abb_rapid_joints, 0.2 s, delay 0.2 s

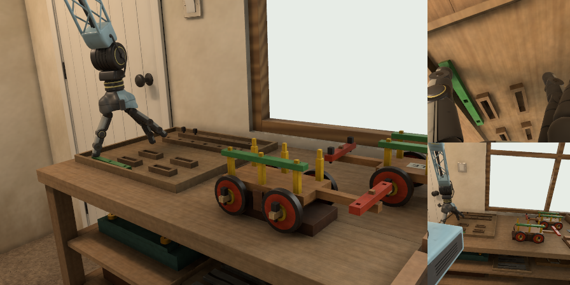R joints -23 49 1 105 -5 23 40, 664 256 864, 5 -1 -100, 98 -19 5, 152, tips 0 -94 175, 30 124 157, 0 91 178, -30 124 157. Torso joints 603. Camera 123 -890 1181, 60 76 -26, 77 -63 -6
MoveAbsJ [-23.2,49.1,0.6,105.4,-5.4,23.0,39.7], vmax, fine, tool0;
g_MoveTo 152.3;
Set_thumb [0.0,-94.3,175.4];
Set_index [30.3,124.4,157.3];
Set_middle [0.0,90.6,178.1];
Set_ring [-30.3,124.2,157.2];
Set_torso [603.0];

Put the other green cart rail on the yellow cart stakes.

MoveAbsJ [-24.2,49.6,0.2,104.2,-5.3,23.3,40.4], vmax, fine, tool0;
Set_thumb [0.0,-91.5,176.4];
Set_index [30.3,124.4,157.4];
Set_middle [0.0,90.1,177.9];
Set_ring [-30.3,123.7,157.6];
